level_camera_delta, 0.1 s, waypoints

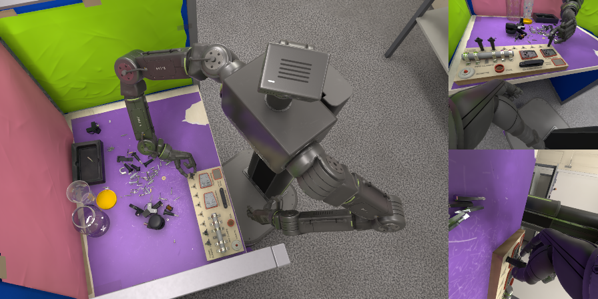R -81 1334 420, 42 52 -75, 87 2 50, 14, tips 13 20 104, 12 58 106, 6 37 62, -8 34 56, -18 33 50. L 190 1344 303, 8 73 68, 88 -38 30, 81, tips 13 10 103, 18 -89 104, 3 -90 105, -11 -90 102, -24 -88 86. Base. Camera 1385, 4 93 36, 100 -4 0

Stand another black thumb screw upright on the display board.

R496474507500500499499t500500500i500500500m500499500r500500500l500500499 L501500500500500500500 B500500500
